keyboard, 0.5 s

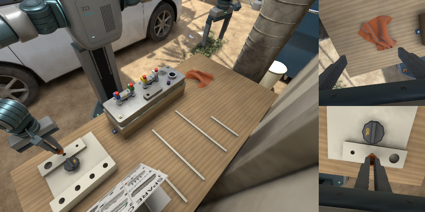R -422 611 239, 0 100 0, -72 0 -70, 10. L 314 442 828, 0 100 0, -83 0 -55, 128. Base. Camera 1482, 1 79 61, 100 -1 0

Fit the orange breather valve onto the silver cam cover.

R> d35 r85 w21 x10
